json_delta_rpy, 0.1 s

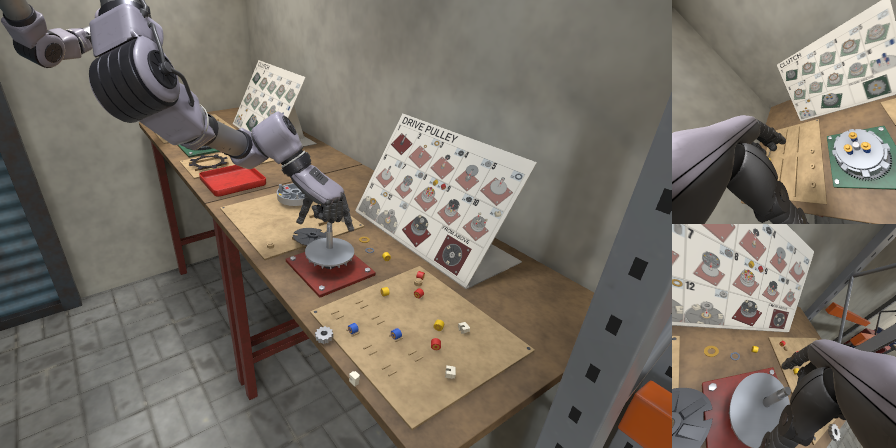R 176 -528 111, -3 2 -100, 18 -98 -2, 70, tips 15 -12 123, 26 103 125, 5 44 74, -11 40 67, -27 38 61. L 593 425 260, 0 0 -100, -100 0 0, 96, tips 15 12 123, 26 -105 124, 5 -106 125, -16 -106 122, -40 -102 103. Base. Camera -552 -935 594, 77 40 -50, 46 -89 0

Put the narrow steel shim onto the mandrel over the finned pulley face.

{"right": {"position": {"x": 1.9, "y": -1.2, "z": 0.0}, "grip": 0.63, "thumb": {"thumb_x": 0.0, "thumb_y": 3.3, "thumb_z": 0.1}, "index": {"index_x": 0.0, "index_y": -4.3, "index_z": 0.1}}}
